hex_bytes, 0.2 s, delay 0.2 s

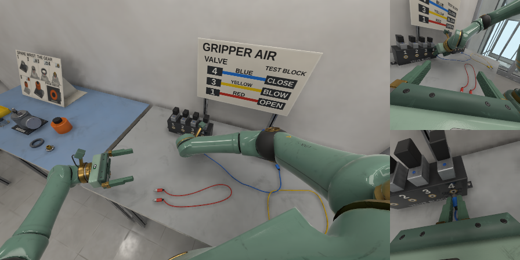R 29 599 505, 27 66 70, 93 0 -36, 12. L -241 504 305, 96 7 28, 28 0 -96, 110. Base. Camera 653, 0 72 69, 100 0 0

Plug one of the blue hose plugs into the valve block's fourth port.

83680A8447FF7F87FDFEF800800800800800800000800800800
